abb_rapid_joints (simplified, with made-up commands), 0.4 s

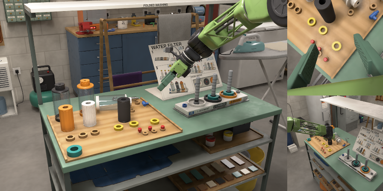R joints 2 44 75 47 47 -85, 1088 99 180, 37 52 -77, 82 -58 0, 72. Torso joints 546. Base. Camera 63 578 592, 86 -33 -38, -36 -93 0
MoveAbsJ [1.6,44.2,74.8,46.8,47.0,-85.2], v10, fine, tool0;
g_MoveTo 71.6;
Set_torso [546.1];
Set_base [0.0,0.0,0.0];

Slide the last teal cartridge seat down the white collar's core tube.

MoveAbsJ [-3.7,45.1,76.9,48.9,48.4,-92.4], v300, fine, tool0;
